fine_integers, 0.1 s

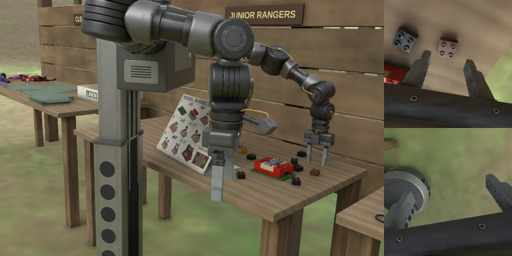R 396 -594 253, 0 0 -100, 0 -100 0, 110. L 637 267 65, 0 0 -100, 91 -42 0, 52. Base. Camera 516 -1319 541, -25 94 -23, 97 26 3
39617,-59449,25283,-31406,61,27,11000,63675,26731,6503,-26486,-16853,-25,5197,0,0,0

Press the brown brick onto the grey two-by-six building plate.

39626,-59456,25259,-31403,62,33,11000,63709,26818,6136,-26445,-16915,-43,5197,6,0,-4
